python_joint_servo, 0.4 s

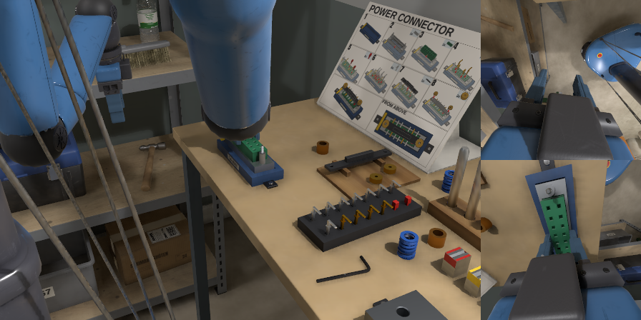R joints -41 31 68 0 -99 153, 484 137 62, 0 0 -100, -93 38 0, 34. L joints 34 -9 129 0 -114 -69, 324 383 105, 9 6 -99, -56 -82 -10, 54. Torso joints 780. Base. Camera -201 -511 545, 62 60 -50, 69 -72 -2
right.servo_j([-0.719, 0.536, 1.195, 0.000, -1.732, 2.676])
right.gripper.move(0.034)
left.servo_j([0.602, -0.164, 2.258, 0.001, -1.986, -1.203])
left.gripper.move(0.054)
torso.move(0.780)
base.move(0.000, 0.000, 0.000)

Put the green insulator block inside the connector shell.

right.servo_j([-0.717, 0.535, 1.156, 0.000, -1.691, 2.675])
right.gripper.move(0.000)
